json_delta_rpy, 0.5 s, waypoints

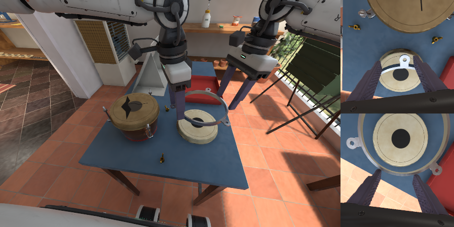R 511 -150 134, -4 10 -99, 93 37 0, 71. L 439 28 133, 3 -10 -99, 93 38 -1, 71. Base. Head 8 46. Camera 150 11 404, 69 10 -72, 14 -99 0

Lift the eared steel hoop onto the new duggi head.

{"right": {"position": {"x": -3.2, "y": 6.3, "z": -77.3}, "rotation": {"roll": 1.5, "pitch": 1.0, "yaw": 0.0}}, "left": {"position": {"x": 2.6, "y": -10.4, "z": -75.5}, "rotation": {"roll": -1.5, "pitch": -1.1, "yaw": -0.2}}, "base": {"forward": -0.2, "left": 0.0, "turn_left": 0.0}, "head": {"pan": 0.5, "tilt": -0.5}}
